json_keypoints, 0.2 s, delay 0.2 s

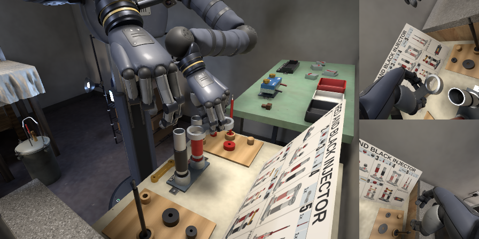R 595 -137 323, 0 0 -100, 100 8 0, 36, tips 15 21 124, 24 72 125, 6 72 125, -10 40 66, -21 39 60. L 511 32 205, 1 20 -98, -100 5 0, 23, tips 14 -28 124, 24 -66 125, 7 -67 125, -10 -43 55, -22 -42 50. Base. Camera 883 -253 475, -78 41 -47, 49 87 -6
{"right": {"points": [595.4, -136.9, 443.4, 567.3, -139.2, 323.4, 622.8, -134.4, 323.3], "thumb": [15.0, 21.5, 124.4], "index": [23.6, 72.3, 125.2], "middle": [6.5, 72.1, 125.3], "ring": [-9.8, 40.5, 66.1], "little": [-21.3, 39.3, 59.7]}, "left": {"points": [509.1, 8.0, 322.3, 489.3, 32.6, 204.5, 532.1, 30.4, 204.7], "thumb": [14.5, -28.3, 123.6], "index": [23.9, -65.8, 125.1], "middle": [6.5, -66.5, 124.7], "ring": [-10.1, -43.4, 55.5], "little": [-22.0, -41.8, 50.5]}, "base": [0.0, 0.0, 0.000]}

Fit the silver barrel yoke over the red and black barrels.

{"right": {"points": [595.3, -136.9, 443.2, 567.3, -139.1, 323.2, 622.6, -134.4, 323.1], "thumb": [15.3, 21.8, 124.7], "index": [23.6, 72.5, 125.2], "middle": [6.5, 72.3, 125.4], "ring": [-9.8, 40.5, 66.2], "little": [-21.1, 39.3, 59.8]}, "left": {"points": [492.5, -4.0, 355.0, 470.9, 14.0, 237.5, 497.8, 23.2, 237.4], "thumb": [16.9, -45.4, 118.3], "index": [22.4, -56.5, 123.0], "middle": [6.1, -58.6, 121.8], "ring": [-10.2, -43.7, 55.3], "little": [-21.6, -41.8, 50.4]}}
